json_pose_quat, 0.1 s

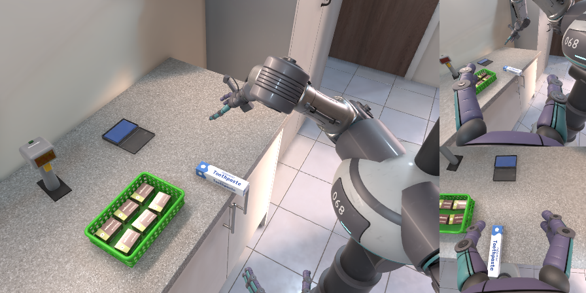R 258 -422 212, 57 -45 -69, -62 -78 0, 69, tips 0 -41 96, 8 40 97, -8 40 97. L 292 96 287, -13 -99 -7, -97 14 -21, 83, tips 0 50 96, 8 -49 97, -8 -49 97. Camera 441 301 810, -18 -68 -71, -97 24 1
{"right": {"position": [0.258, -0.422, 0.212], "rotation": [0.129, 0.869, -0.303, 0.370], "gripper": 0.069, "thumb": [0.000, -0.041, 0.096], "index": [0.008, 0.040, 0.097], "middle": [-0.008, 0.040, 0.097]}, "left": {"position": [0.292, 0.096, 0.287], "rotation": [0.464, 0.422, -0.598, 0.500], "gripper": 0.083, "thumb": [0.000, 0.050, 0.096], "index": [0.008, -0.049, 0.097], "middle": [-0.008, -0.049, 0.097]}}

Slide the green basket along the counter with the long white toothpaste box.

{"right": {"position": [0.261, -0.391, 0.170], "rotation": [0.112, 0.885, -0.327, 0.313], "gripper": 0.064, "thumb": [0.000, -0.044, 0.096], "index": [0.008, 0.040, 0.096], "middle": [-0.008, 0.040, 0.096]}}
